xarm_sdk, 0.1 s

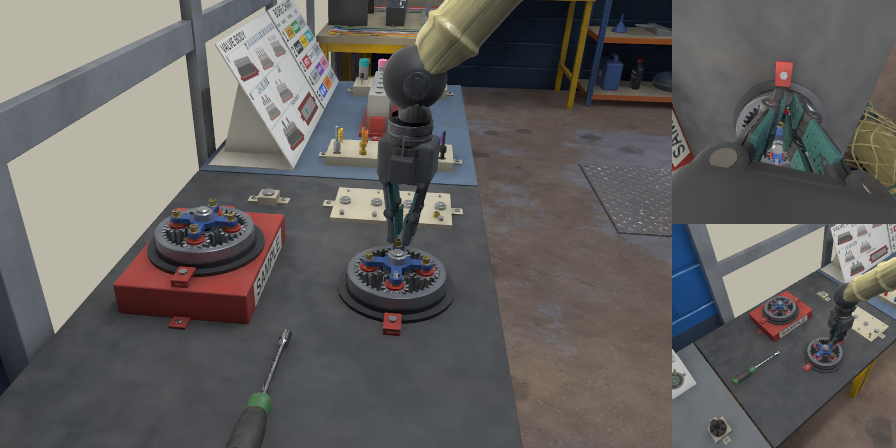R 651 -313 71, 1 1 -100, -100 -2 -1, 9. Base. Camera 456 475 509, 32 -82 -47, -93 -36 0
arm.set_servo_cartesian([650.9, -313.0, 71.0, -179.2, 0.6, -88.9])
arm.set_gripper_position(72)
base.move(0.0, 0.0, 0.0)

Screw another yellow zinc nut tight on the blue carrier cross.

arm.set_servo_cartesian([641.4, -310.5, 72.6, -179.7, 0.2, -118.9])
arm.set_gripper_position(0)
